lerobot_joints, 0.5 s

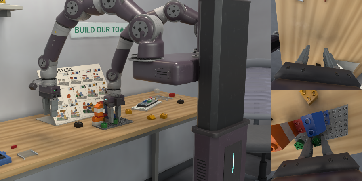R joints -34 62 34 63 -1 21 -140, 419 48 814, 1 0 -100, -11 -99 0, 30. L joints 22 51 34 65 0 30 -108, 483 357 894, 1 0 -100, 100 6 1, 47. Torso joints 829. Base. Camera -775 1046 1261, 71 -68 -19, -69 -72 -1
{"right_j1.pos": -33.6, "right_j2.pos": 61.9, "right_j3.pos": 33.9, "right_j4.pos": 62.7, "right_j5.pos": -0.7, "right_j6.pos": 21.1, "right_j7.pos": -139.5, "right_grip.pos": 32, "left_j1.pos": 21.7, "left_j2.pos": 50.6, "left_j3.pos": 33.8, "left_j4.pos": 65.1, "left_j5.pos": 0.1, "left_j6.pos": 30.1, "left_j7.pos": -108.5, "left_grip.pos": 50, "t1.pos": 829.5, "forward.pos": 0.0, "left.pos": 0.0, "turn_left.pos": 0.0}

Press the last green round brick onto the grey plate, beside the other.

{"right_j1.pos": -33.8, "right_j2.pos": 63.4, "right_j3.pos": 33.7, "right_j4.pos": 61.6, "right_j5.pos": -0.7, "right_j6.pos": 20.7, "right_j7.pos": -139.4, "right_grip.pos": 22, "left_j1.pos": 21.7, "left_j2.pos": 50.8, "left_j3.pos": 33.7, "left_j4.pos": 64.9, "left_j5.pos": 0.1, "left_j6.pos": 30.2, "left_j7.pos": -108.4, "left_grip.pos": 50, "t1.pos": 829.4, "forward.pos": -0.1, "left.pos": 0.1, "turn_left.pos": 0.0}
